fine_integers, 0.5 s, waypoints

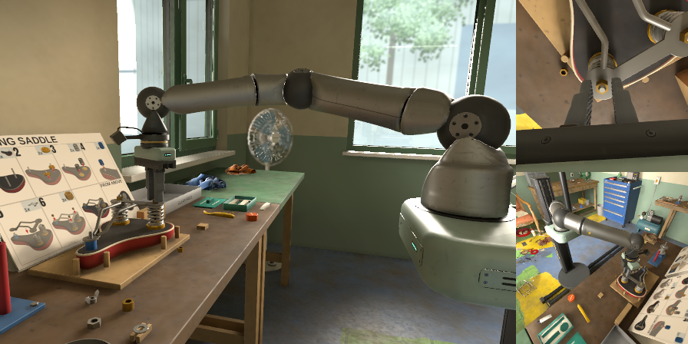R 708 -2 128, 0 0 -100, 89 -45 0, 21. Base. Camera 270 707 313, 24 -96 -15, -97 -25 3
70833,-174,12752,-26721,-16515,42,2083,0,0,0

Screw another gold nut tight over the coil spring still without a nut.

70831,-186,12824,-15545,-27319,4,2061,5,-7,1
